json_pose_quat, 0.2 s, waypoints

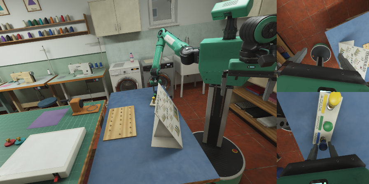R 35 -553 902, 0 0 -100, 56 -83 0, 36. L 610 50 1253, 0 0 -100, 0 -100 0, 110. Base. Camera 1142 -34 1511, -75 -50 -44, -50 86 -12
{"right": {"position": [0.035, -0.553, 0.902], "rotation": [0.000, 0.957, 0.291, -0.002], "gripper": 0.036}, "left": {"position": [0.610, 0.050, 1.253], "rotation": [0.001, -1.000, 0.000, 0.001], "gripper": 0.110}, "base": [0.000, 0.000, 0.000]}

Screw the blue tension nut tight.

{"right": {"position": [0.036, -0.553, 0.903], "rotation": [0.000, 0.855, 0.518, -0.002]}}
